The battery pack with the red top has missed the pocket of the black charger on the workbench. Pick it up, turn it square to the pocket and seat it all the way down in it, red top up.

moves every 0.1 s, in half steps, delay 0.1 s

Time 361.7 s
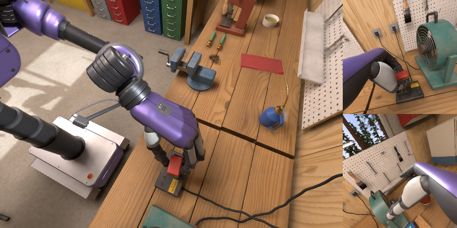C562 R441567196587547514519494402168t526481716i537682718m507683719r478684713l451681680e313608145 L502628274507591459407520530035t526449717i537388719m507389719r478394713l451390691e440643407

L508506521497518499500
L503506512497510499500
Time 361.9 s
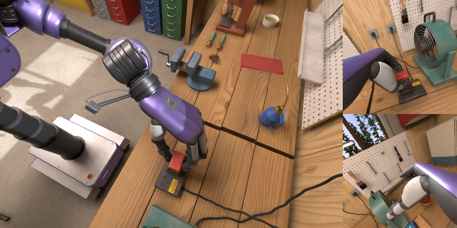C562 R441567196587547514519494402168t526481716i537682718m507683719r478684713l451681680e313608145 L503629277502591458410520538035t526449717i537388719m507389719r478394713l451390691e440643414

hold
L499496503
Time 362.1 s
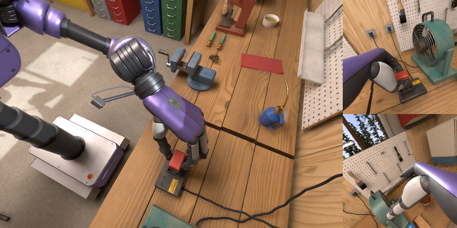C562 R441567196587547514519494402168t526481716i537682718m507683719r478684713l451681680e313608145 L503630278501590457411520541035t526449717i537388719m507389719r478394713l451390691e439644417

hold
hold
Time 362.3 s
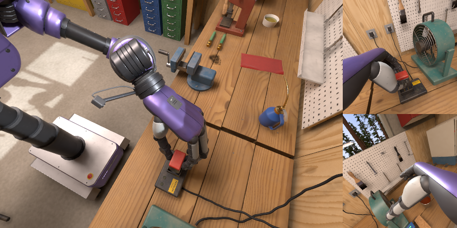C562 R441567196587547514519494402168t526481716i537682718m507683719r478684713l451681680e314608145 L503630278501590457411521540035t526449717i537388719m507389719r478394713l451390691e439644417

hold
hold
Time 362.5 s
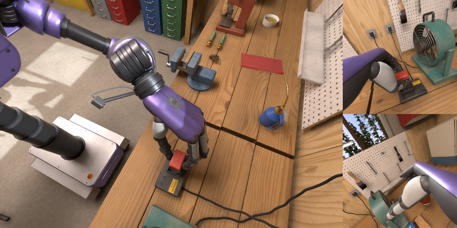C562 R441567196587547514519494402168t526481716i537682718m507683719r478684713l451681680e314608145 L504630278501590457411521540035t526449717i537388719m507389719r478394713l451390691e439644417

L497496502
hold
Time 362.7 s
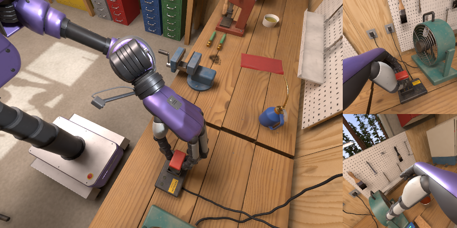C562 R441567196587547514519494402168t526481716i537682718m507683719r478684713l451681680e314608145 L503630278502590457411521540035t526449717i537388719m507389719r478394713l451390691e439644417

hold
hold
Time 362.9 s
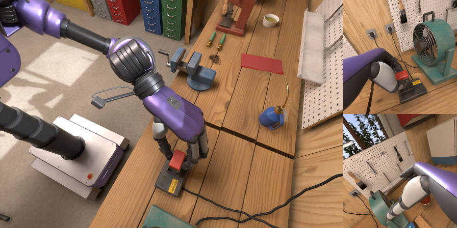C562 R441567196587547514519494402168t526481716i537682718m507683719r478684713l451681680e314608145 L503630278502590457411521540035t526449717i537388719m507389719r478394713l451390691e439644417

L497496502
L497498502
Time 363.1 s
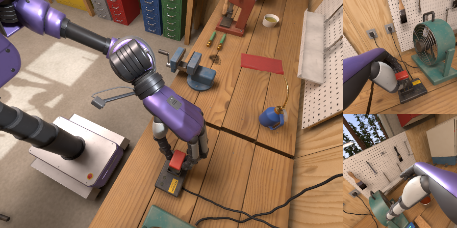C562 R441567196587547514519494402168t526481716i537682718m507683719r478684713l451681680e314608145 L503630278502590457411521540035t526449717i537388719m507389719r478394713l451390691e439644417

L497500502
L497500502
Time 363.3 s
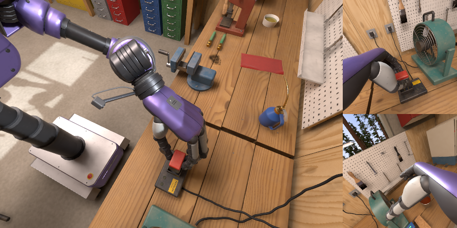C562 R441567196587547514519494402168t526481716i537682718m507683719r478684713l451681680e314608145 L503631278502590457411521540035t526449717i537388719m507389719r478394713l451390691e439644417

L497500502501500502500
L497500502
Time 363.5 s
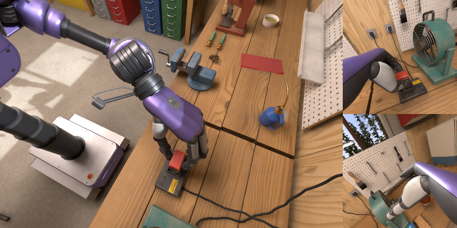C562 R441567196587547514519494402168t526481716i537682718m507683719r478684713l451681680e314608145 L503631278501590457411521540035t526449717i537388719m507389719r478394713l451390691e439645417

L497500502
L497502502
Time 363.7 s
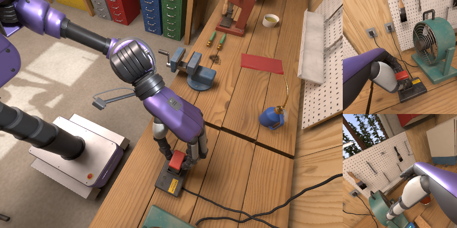C562 R441567196587547514519494402168t526481716i537682718m507683719r478684713l451681680e314608145 L503632278501590457411520540035t526449717i537388719m507389719r478394713l451390691e439645417

L497502502
L498502501
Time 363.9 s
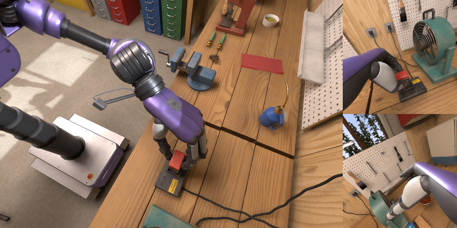C562 R441567196587547514519494402168t526481716i537682718m507683719r478684713l451681680e314608145 L503633278501590457411520540035t526449717i537388719m507389719r478394713l451390691e438645417

L498502501
L497502502
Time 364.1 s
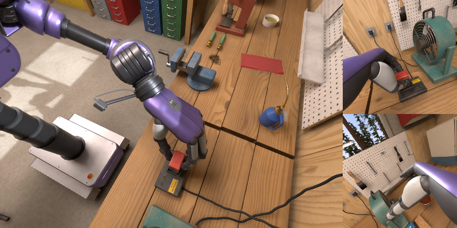C562 R441567196587547514519494402168t526481716i537682718m507683719r478684713l451681680e314608145 L503633278501590457411520540035t526449717i537388719m507389719r478394713l451390691e438646418

L497504502t504475493i499516496m501509497
L497504502
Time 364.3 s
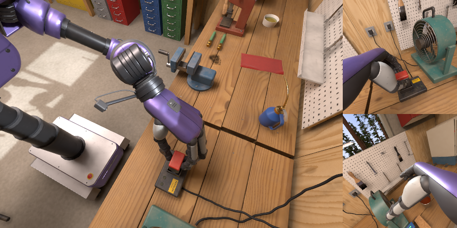C562 R441567196587547514519494402168t526481716i537682718m507683719r478684713l451681680e314608145 L503634278501590457411520540035t526449717i537388719m507389719r478394713l451390691e438646418

L498506501
L498506501
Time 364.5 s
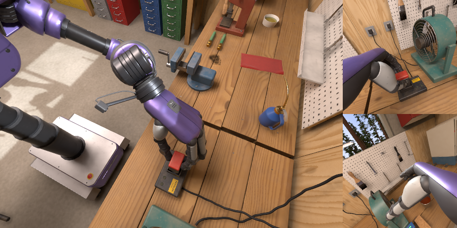C562 R441567196587547514519494402168t526481716i537682718m507683719r478684713l451681680e314608145 L503636278501590457411520540035t526450717i536388720m507390719r478394713l451390691e437647418

L498506501
L497506502
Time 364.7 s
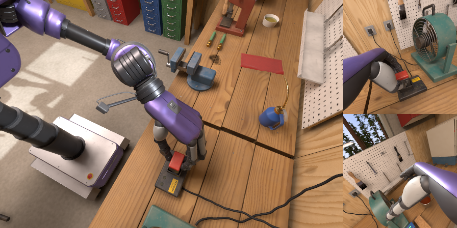C562 R441567196587547514519494402168t526481716i537682718m507683719r478684713l451681680e314608145 L503637278501590457411520540035t526450717i536388720m507390719r478394713l451390691e437647418

L497506502
L497506502
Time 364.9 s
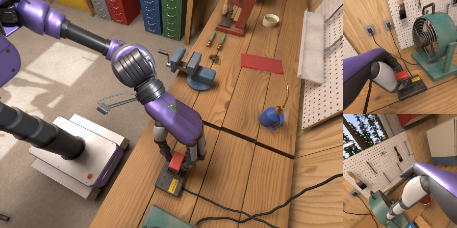C562 R441567196587547514519494402168t526481716i537682718m507683719r478684713l451681680e314608145 L503638278501590457411520540035t526450717i536388720m507390719r478394713l451390691e436648419

L498506501
L498506501
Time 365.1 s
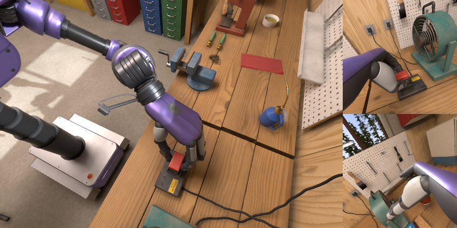C562 R441567196587547514519494402168t526481716i537682718m507683719r478684713l451681680e314608145 L503639278501590457411520540035t526450717i536388720m507390719r478394713l451390691e436648419

L497506502
L497506502
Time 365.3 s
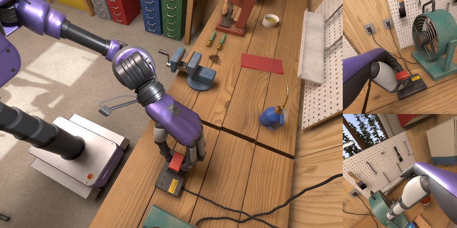C562 R441567196587547514519494402168t526481716i537682718m507683719r478684713l451681680e314608145 L503641278501590457411520540035t526450717i536388720m507390719r478394713l451390691e436649419

L498506501
L498506501
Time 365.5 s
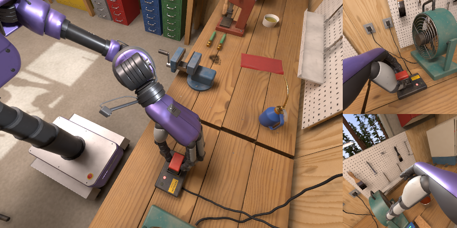C562 R441567196587547514519494402168t526481716i537682718m507683719r478684713l451681680e314608145 L503641278501590457411520540035t526450717i536388720m507390719r478394713l451390691e435650420

L498512501
L498496501
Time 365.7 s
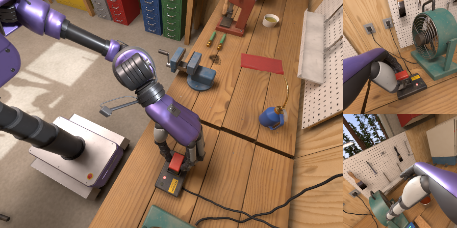C562 R441566196587547514519494402168t526481716i537682718m507683719r478684713l451681680e314608145 L503642278501590457411520540035t527450717i536388719m507390719r478394713l451390691e435650420

hold
R498498501
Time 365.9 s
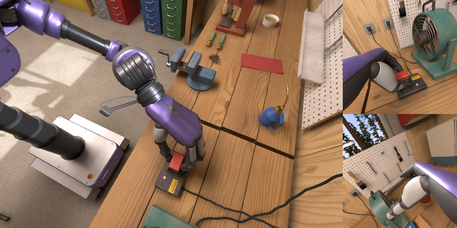C562 R441567196587547514519494402168t526481716i537682718m507683719r478684713l451681680e314608145 L503641278501590457411520540035t527450717i536388720m507390719r478394713l451390691e435650420

hold
hold
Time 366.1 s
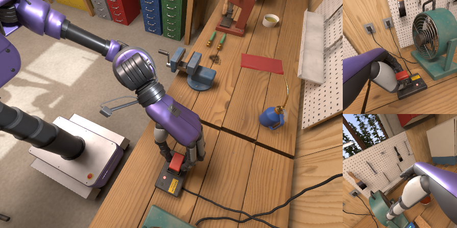C562 R441567196587547514519494402168t526481716i537682718m507683719r478684713l451681680e314608145 L503642278501590457411520540035t527450717i536388720m507390719r478394713l451390691e435650420

hold
L497498499t502482496i500511497m500505498
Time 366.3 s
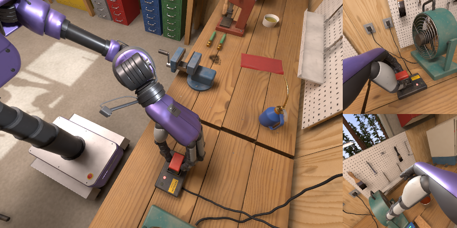C562 R441567196587547514519494402168t526481716i537682718m507683719r478684713l451681680e313608145 L503642278501590457411520540035t527450717i536388720m507390719r478394713l451390691e435650420

Lt501495499i500503499m500502499
Lt500501500i500499500m500499500r500499500l500499500
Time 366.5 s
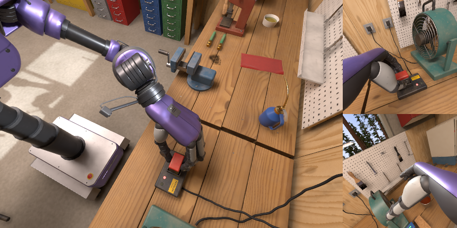C562 R441567196587547514519494402168t526481716i537682718m507683719r478684713l451681680e314608145 L503642278501590457411520540035t527450717i537388720m507390719r478394713l451390691e435650420

Lt500502500i500498500m500498500r500497500l500497500
Lt500503500i500497500m500497500r500496500l500496500
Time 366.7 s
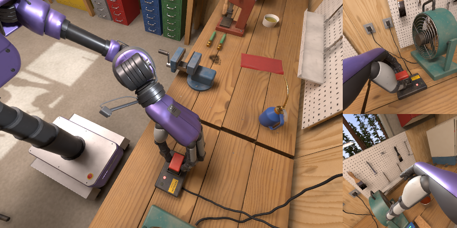C562 R441567196587547514519494402168t526481716i537682718m507683719r478684713l451681680e314608145 L503641278501590457411520540038t527451717i536386720m507388719r478393713l451390691e435650419

Lt500504500i500495500m500495500r500494500l500494500
Lt500512500i500487500m500486500r500482500l501483500
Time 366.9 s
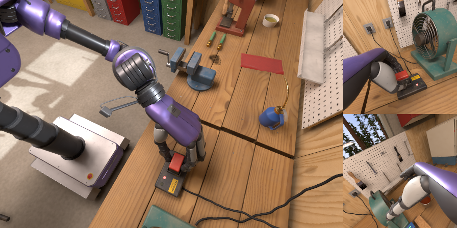C562 R441567196587547514519494402168t526481716i537682718m507683719r478684713l451681680e314608145 L503642278501590457411520540042t527453717i537384720m507386719r478390713l451387691e435650419

Lt500516500i500483500m500482500r500480500l501480500
Lt500512500i500488500r500485500l500482500
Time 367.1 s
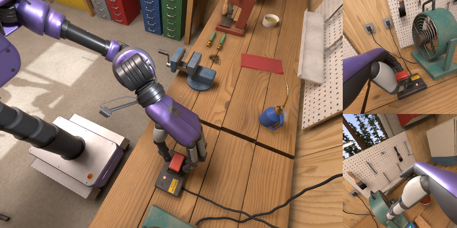C562 R441567196587547514519494402168t526481716i537682718m507683719r478684713l451681680e314608145 L503642278501590457411520540057t527460718i537376720m507377719r478379713l452376691e435650419

Lr500492500
Lr500496500
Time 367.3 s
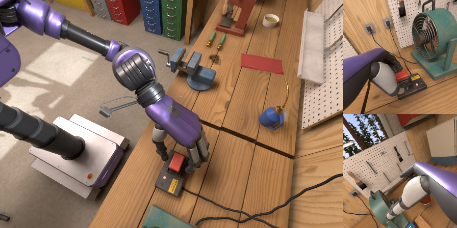C562 R441567196587547514519494402168t526481716i537682718m507683719r478684713l451681680e314608145 L503642278501590457411520540074t526468717i537368720m507368719r478370713l452364691e435650419

hold
L498494504
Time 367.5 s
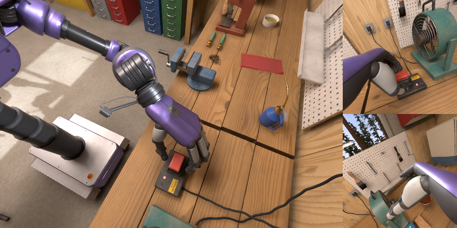C562 R441567196587547514519494402168t526481716i537682718m507683719r478684713l451681680e314608145 L503642278501590457411520540075t526469717i537368720m507368719r478367713l452363691e435650419

L501480509
L503460517
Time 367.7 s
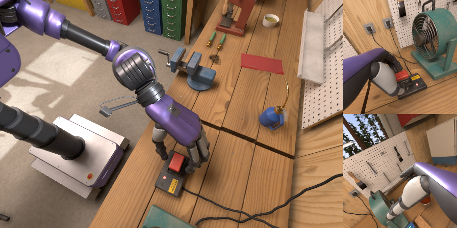C562 R441567196587547514519494402168t526481716i537682718m507683719r478684713l451681680e314608145 L503641278501590457411520540075t526469718i537368720m507368719r478367713l452363691e435650420

L504438526
L502422534500500500500
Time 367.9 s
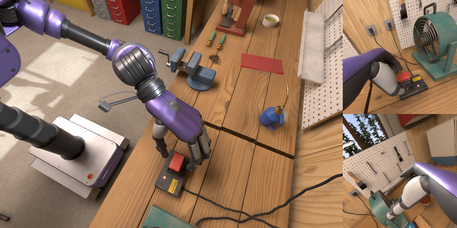C562 R441567196587547514519494402168t526481716i537682718m507683719r478684713l451681680e314608145 L504636281501590457410520540075t526469718i537368720m507368719r478367713l452363691e436648420

L499410540
L496406544
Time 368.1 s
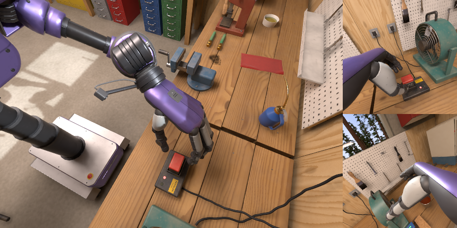C562 R441567196587547514519494402168t526481716i537682718m507683719r478684713l451681680e313608145 L504627284501590457410520539075t526469718i537368720m507368719r478367713l452363691e438645421

L492414542
L493430535
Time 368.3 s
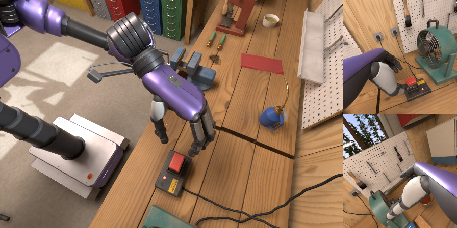C562 R441567196587547514519494402168t526481716i537682718m507683719r478684713l451681680e313608145 L504617289502590456410521539075t526469718i537368720m507368719r478367713l452363691e441640422

L491450524
L493466516
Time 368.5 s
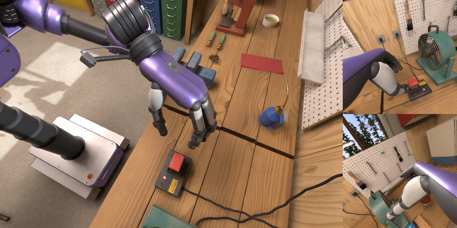C562 R441567196587547514519494402168t526481716i537682718m507683719r478684713l451681680e313608145 L503610293502590456410521539076t526469718i537368720m507368719r478367713l452363691e444636423

L495484508
hold
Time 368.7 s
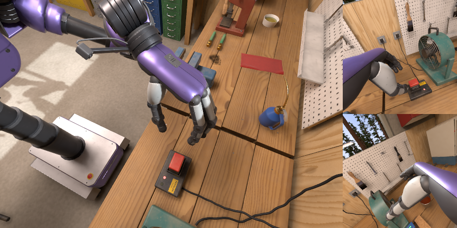C562 R441567196587547514519494402168t526481716i537682718m507683719r478684713l451681680e313608145 L503608294501590457410520540076t526469718i537368720m507368719r478367713l452363691e445634423

hold
hold
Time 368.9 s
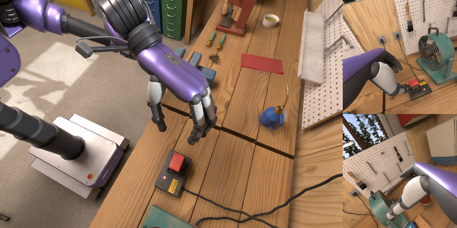C562 R441567196587547514519494402168t526481716i537682718m507683719r478684713l451681680e313608145 L503608294501590457410520540076t526469718i537368720m507368719r478367713l452363691e445634423

hold
hold
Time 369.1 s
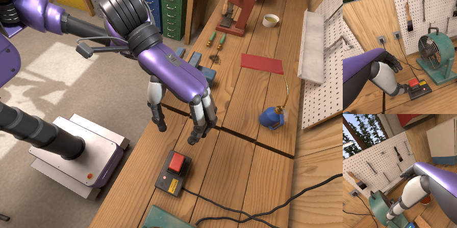C562 R441567196587547514519494402168t526481716i537682718m507683719r478684713l451681680e314608145 L503608294501590457411520540076t526469718i537368720m507368719r478367713l452363691e445634423

hold
hold
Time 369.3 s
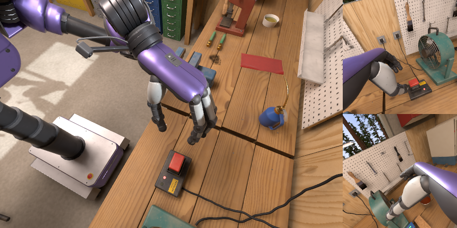C562 R441567196587547514519494402168t526481716i537682718m507683719r478684713l451681680e314608145 L503608294501590457411520540076t526469718i537368720m507368719r478367713l452363691e445634423

hold
hold
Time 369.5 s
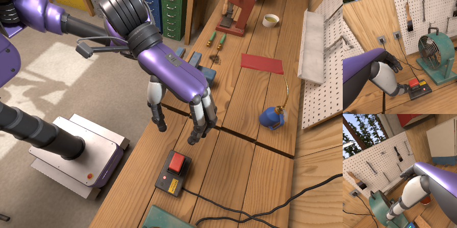C562 R441567196587547514519494402168t526481716i537682718m507683719r478684713l451681680e314608145 L503608294501590457411520540076t526469718i537368720m507368719r478367713l452363691e445634423

L498496501
hold
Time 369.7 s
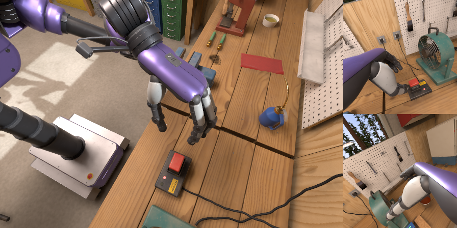C562 R441567196587547514519494402168t526481716i537682718m507683719r478684713l451681680e314608145 L503608294501590457411520540076t526469718i537368720m507368719r478367713l452363691e445634423

hold
hold
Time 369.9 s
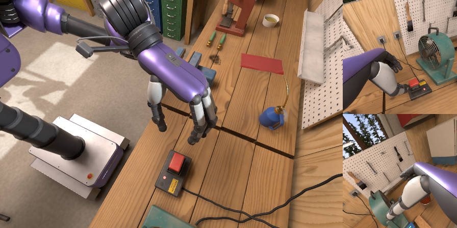C562 R441567196587547514519494402168t526481716i537682718m507683719r478684713l451681680e314608145 L503608294501590457411520540076t526469718i537368720m507368719r478367713l452363691e445634423

hold
hold
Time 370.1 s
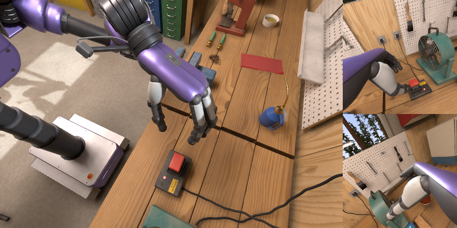C562 R441567196587547514519494402168t526481716i537682718m507683719r478684713l451681680e314608145 L503608294501590457411520540076t526469718i537368720m507368719r478367713l452363691e445634423

done
